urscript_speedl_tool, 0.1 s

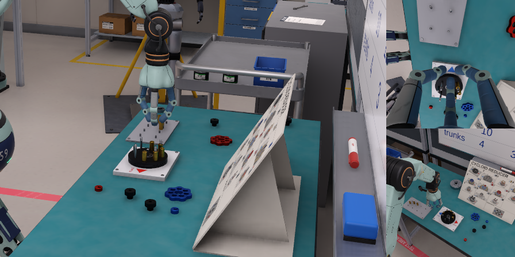R -73 564 1603, 0 100 0, 84 0 -55, 20, tips 0 -18 147, 15 9 147, -15 9 147. Base. Camera 656, 2 34 94, 100 -5 0

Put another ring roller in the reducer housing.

speedl(in_tool([0.247, -0.149, 0.032, 0.00, 0.00, 0.00]), a=5)
rq_move(219)
set_thumb([0.000, 0.000, 0.000])
set_index([0.000, 0.000, 0.000])
set_middle([0.000, 0.000, 0.000])
set_base([0.000, 0.000, 0.00])
